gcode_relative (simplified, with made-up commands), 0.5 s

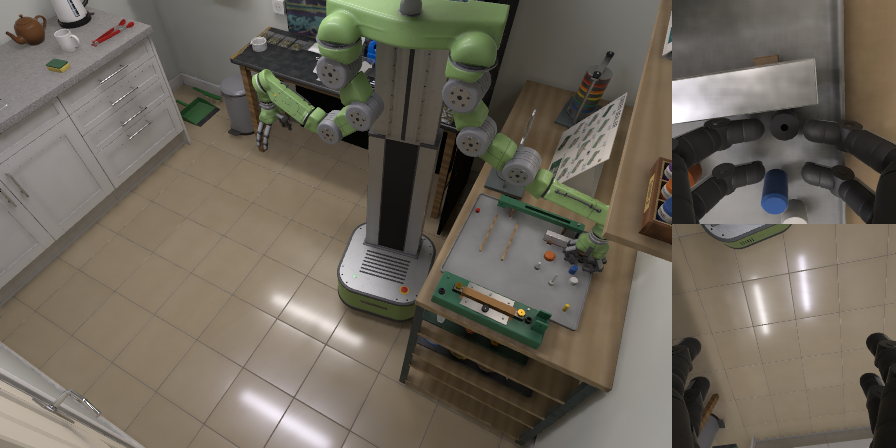R 21 -513 144, 0 0 -100, 95 -31 0, 126, tips 18 -74 147, 18 74 147, -18 74 147, -18 -74 147. L 183 712 13, 1 0 -100, 35 94 0, 26, tips 19 20 131, 18 -22 131, -18 -22 131, -18 22 131. Base. Camera 1246 241 1341, -57 -24 -79, -34 94 -4

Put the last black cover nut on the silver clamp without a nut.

T2 G91 G1 X0.0 Y0.0 Z0.0 A0.0 B0.0 C0.0 S18.2
T2 M100 (thumb) 0.0 0.5 -0.9
T2 M100 (index) 0.0 4.2 -1.3
T2 M100 (middle) 0.0 5.2 -1.5
T2 M100 (ring) 0.0 -5.3 -1.5
